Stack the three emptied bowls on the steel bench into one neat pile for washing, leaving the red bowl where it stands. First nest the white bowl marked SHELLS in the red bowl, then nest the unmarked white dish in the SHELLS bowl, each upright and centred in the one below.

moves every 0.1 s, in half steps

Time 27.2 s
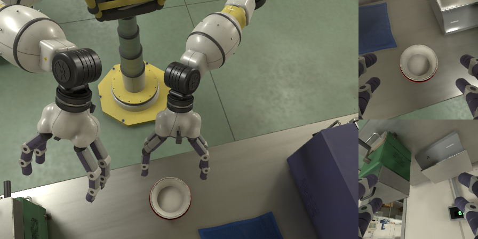C564 R424725309478581445593500463172t529401735i529598735m471598735r471402735e354682429 L505769328497581441400500506178t529602735i529398735m471398735r471602735e571705478

hold
hold
hold
hold
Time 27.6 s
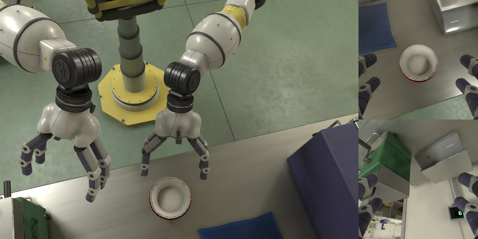C564 R424725309478581445593500463172t529401735i529598735m471598735r471402735e354682429 L505769328497581441400500506178t529602735i529398735m471398735r471602735e570705478

hold
hold
hold
hold
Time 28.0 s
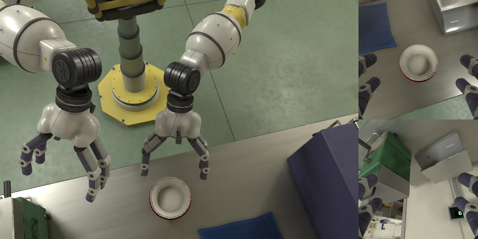C564 R424725309478581445593500463172t529401735i529598735m471598735r471402735e354682429 L505769328497581441400500506178t529602735i529398735m471398735r471602735e570705478

hold
hold
hold
hold
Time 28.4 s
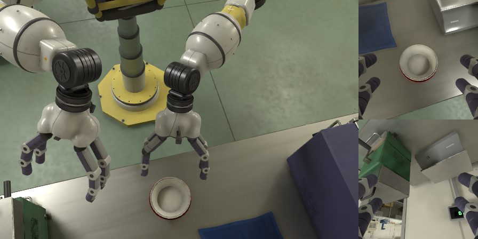C564 R424725309478581445593500463172t529401735i529598735m471598735r471402735e354682429 L505769329497581441400500506178t529602735i529398735m471398735r471602735e570705478

done
